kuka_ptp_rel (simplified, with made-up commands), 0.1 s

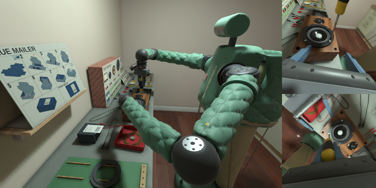R joints 94 29 -84 117 -84 96 -149, 620 24 1115, 0 -1 -100, 84 -53 0, 29. L joints 74 58 -87 116 -51 48 -67, 640 103 984, -18 -83 -53, -98 22 0, 110. Torso joints 691. Base. Camera 495 952 1443, 13 -91 -40, -99 -14 1

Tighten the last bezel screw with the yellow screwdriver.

R: PTP_REL {A1 -0.27, A2 0.08, A3 -0.16, A4 0.20, A5 -0.33, A6 -0.16, A7 0.09}
R: GRIP(19.0)
L: GRIP(110.0)
